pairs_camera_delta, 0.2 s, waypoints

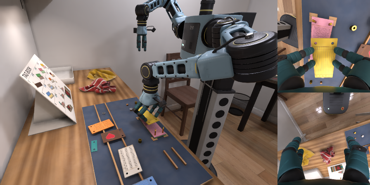R 17 -305 979, -2 90 43, 8 43 -90, 112, tips 19 -66 131, 19 66 131, -19 66 131, -19 -66 131. L 43 113 649, -3 90 44, -84 21 -50, 42, tips 19 30 115, 19 -28 114, -19 -28 114, -19 30 115. Base. Camera 440, 2 -90 -43

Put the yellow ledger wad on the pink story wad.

R: position x=-1 y=+0 z=+1 rotation rx=+0.0 ry=+0.0 rz=+0.1 | L: position x=+23 y=+10 z=-13 rotation rx=-0.6 ry=+7.9 rz=+3.1 grip=-14 thumb thumb_x=+0 thumb_y=-13 thumb_z=-5 index index_x=+0 index_y=+18 index_z=-9 middle middle_x=+0 middle_y=+18 middle_z=-9 ring ring_x=+0 ring_y=-21 ring_z=-10 | base forward=+0 left=+0 turn_left=+0.0
